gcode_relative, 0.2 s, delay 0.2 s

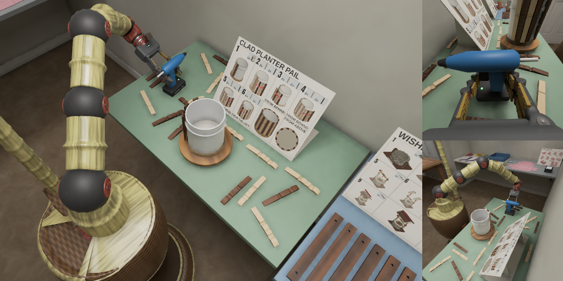R 590 298 84, 11 -86 -50, -99 -13 0, 56. Base. Camera 23 -472 1001, 40 38 -83, 69 -72 0

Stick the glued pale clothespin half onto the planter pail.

G91 G1 X-0.5 Y-0.4 Z5.9 A0.0 B0.0 C0.0 S53.1
